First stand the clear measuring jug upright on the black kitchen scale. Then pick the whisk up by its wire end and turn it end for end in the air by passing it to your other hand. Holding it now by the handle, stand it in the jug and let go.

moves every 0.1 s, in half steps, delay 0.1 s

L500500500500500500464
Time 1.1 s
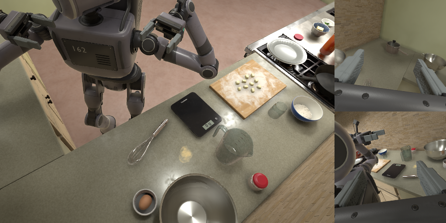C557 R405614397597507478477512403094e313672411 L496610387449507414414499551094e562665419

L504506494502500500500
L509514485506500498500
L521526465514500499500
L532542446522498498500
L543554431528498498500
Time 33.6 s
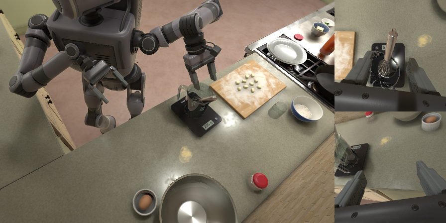C557 R461660371569551448434513426094e363670386 L546640373540585466415520451064e555616452

hold
hold
hold
hold
hold
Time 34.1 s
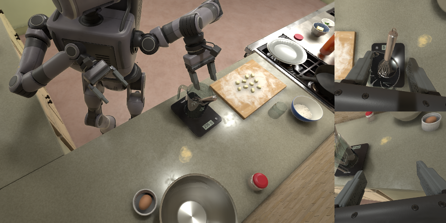C557 R461660371569551448434513426094e363670386 L546640373540585466415520451064e555616452

done
